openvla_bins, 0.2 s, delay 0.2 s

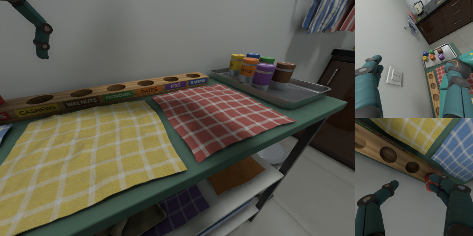R -302 -118 256, -30 69 66, -47 49 -73, 63, tips 0 -41 145, 12 39 146, -12 40 146. L -18 -442 78, 67 2 74, 27 92 -27, 126, tips 0 75 145, 12 -74 147, -12 -74 147. Base. Head -26 34. Camera 175, 0 -83 -55

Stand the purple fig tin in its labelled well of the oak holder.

157 124 133 129 131 129 130 128 128 128 128 128 128 128 128 128 128 128 128 128 128 128 255 128 128 128 128 128 128 128 128 128 128 128 128 128 128
